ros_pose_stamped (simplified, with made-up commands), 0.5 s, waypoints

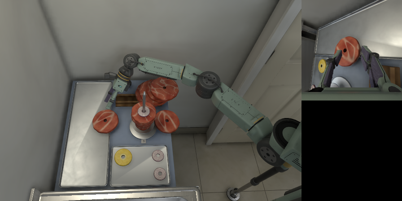R 931 227 83, 2 68 -73, 62 -58 -52, 55. Base. Camera 388 591 1089, 33 -43 -84, -75 -66 4
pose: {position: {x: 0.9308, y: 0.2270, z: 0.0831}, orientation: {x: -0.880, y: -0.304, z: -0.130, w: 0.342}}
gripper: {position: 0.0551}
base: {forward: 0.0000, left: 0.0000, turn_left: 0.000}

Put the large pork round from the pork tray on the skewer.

pose: {position: {x: 0.9235, y: 0.2100, z: 0.0857}, orientation: {x: -0.898, y: -0.137, z: -0.070, w: 0.412}}
gripper: {position: 0.0355}
base: {forward: -0.0001, left: -0.0001, turn_left: 0.000}
